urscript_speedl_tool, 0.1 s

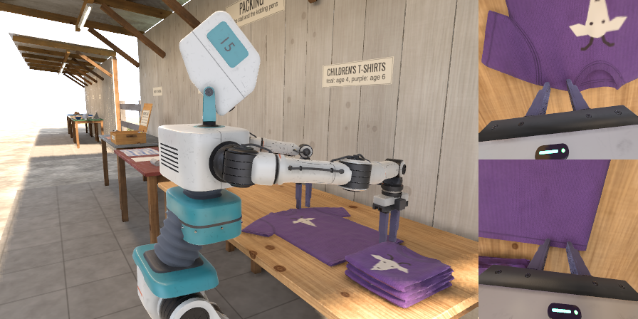R 524 482 1089, 0 100 1, 87 -1 50, 43. L 300 483 1477, 0 100 0, -87 0 -50, 43. Base. Camera 506, 0 18 98, 100 0 0

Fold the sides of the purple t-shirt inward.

speedl(in_tool([0.002, -0.006, 0.015, 0.00, 0.00, 0.00]), a=5) # right
rq_move(170) # right
speedl(in_tool([0.000, 0.001, 0.015, 0.00, 0.00, 0.00]), a=5) # left
rq_move(170) # left
set_base([0.000, 0.000, 0.00])
